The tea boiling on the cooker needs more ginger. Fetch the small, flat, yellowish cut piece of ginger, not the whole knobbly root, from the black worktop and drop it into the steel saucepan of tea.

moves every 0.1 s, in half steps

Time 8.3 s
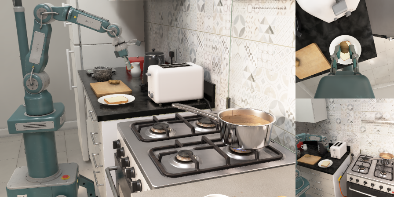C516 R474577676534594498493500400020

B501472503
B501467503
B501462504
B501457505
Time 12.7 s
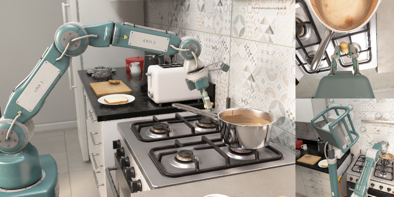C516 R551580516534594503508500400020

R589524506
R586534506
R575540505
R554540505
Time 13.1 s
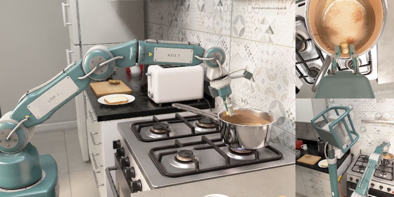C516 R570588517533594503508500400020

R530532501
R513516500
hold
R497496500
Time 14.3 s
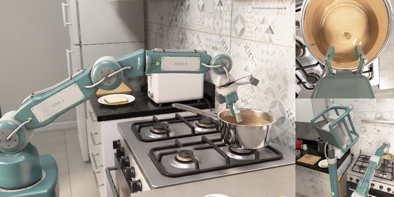C516 R573591518534594503508500400059

R462430498
R451428497
R441430495
R432440494
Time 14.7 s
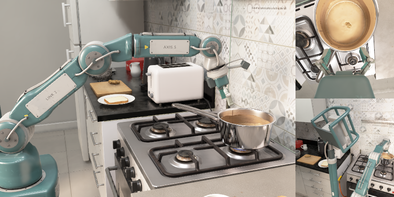C516 R563577517534594503508500400069

R424450493
R418460493
R421474493
R431484495
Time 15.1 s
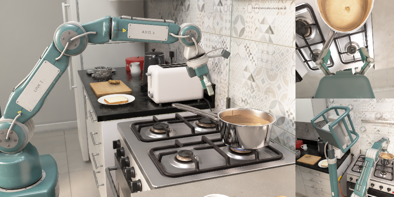C516 R547569516534594503508500400069

R458492496
hold
hold
R499496498
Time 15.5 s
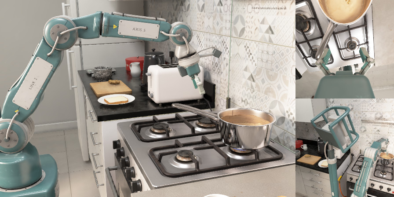C516 R541568516534594503508500400069

hold
hold
hold
hold
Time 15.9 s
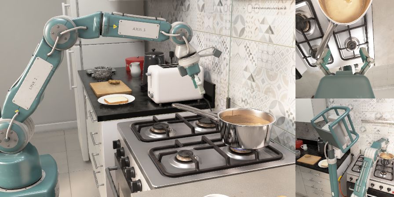C516 R541568515534594503508500400069

hold
hold
hold
hold
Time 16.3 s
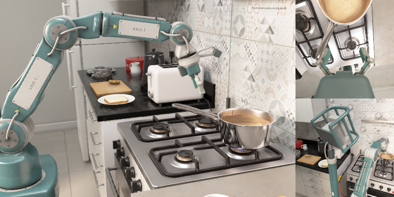C516 R541568515534594503508500400069

hold
hold
hold
hold
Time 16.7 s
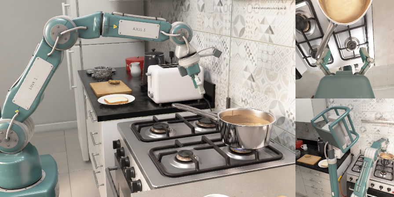C516 R541568515534594503508500400069

hold
hold
hold
hold
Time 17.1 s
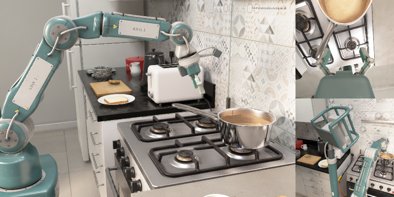C516 R541568515534594503508500400069

hold
hold
hold
hold
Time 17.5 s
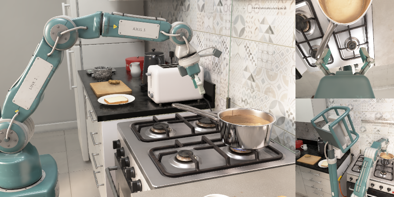C516 R541568515534594503508500400069

hold
hold
hold
hold
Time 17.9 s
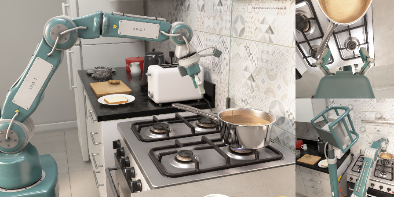C516 R541568515534594503508500400069

hold
hold
hold
hold
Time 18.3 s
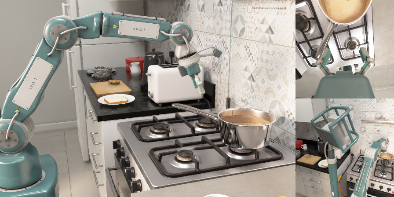C516 R541568515534594503508500400069

hold
